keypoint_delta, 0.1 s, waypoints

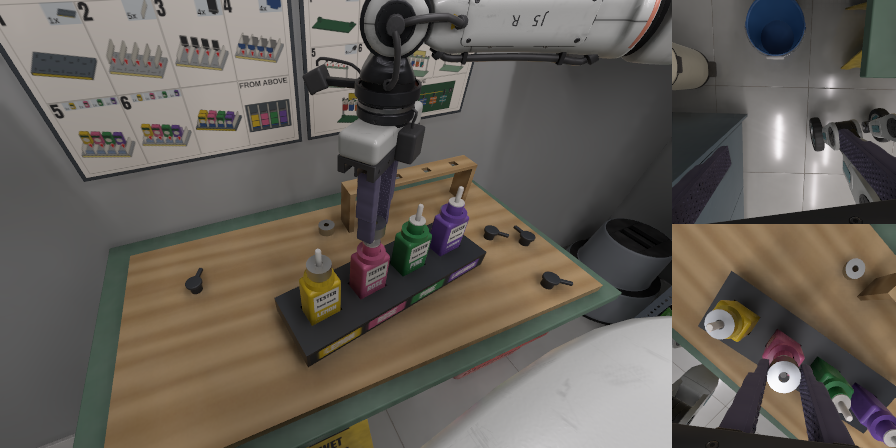R 55 307 343, 0 100 0, 53 0 85, 36. L -400 409 -122, 0 100 0, 85 0 53, 128. Base. Head -32 42. Camera 507, 0 67 75, 100 0 0

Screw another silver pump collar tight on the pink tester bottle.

R500511500508499513492499488 L500500500 B500500500 E501499
